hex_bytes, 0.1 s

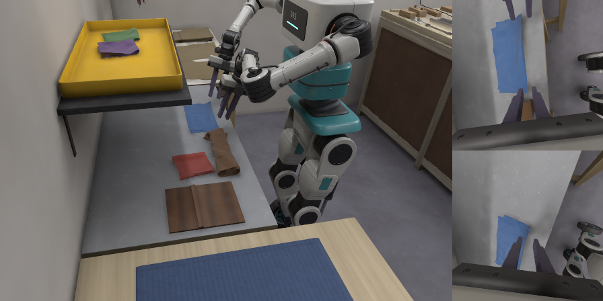R -43 700 1479, -26 91 -31, 90 35 25, 30. L 0 695 1282, -35 94 2, 91 33 25, 23. Base. Camera 756, 1 56 83, 100 -1 0

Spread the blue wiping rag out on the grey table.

7DF7F17FF7D1811727C017EF7E17C37E27EA746D1A800800800
